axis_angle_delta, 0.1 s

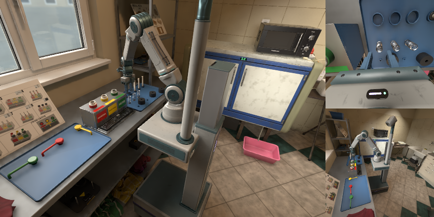R 499 -107 910, -1 1 -100, 6 -100 -1, 42. Base. Camera -289 777 1483, 41 -74 -52, -86 -51 5

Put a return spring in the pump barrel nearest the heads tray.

position: 0.0 0.1 -1.9; rotation: -0.06 -1.00 0.01 0.5
base: 0.0 0.0 0.0
